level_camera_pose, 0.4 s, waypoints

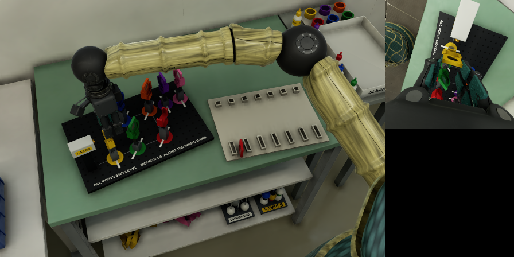R -240 867 636, 0 100 1, -46 -1 89, 40. Camera 1849, -1 81 58, 100 1 0
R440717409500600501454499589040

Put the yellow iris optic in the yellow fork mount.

R440719409500600500453500588037
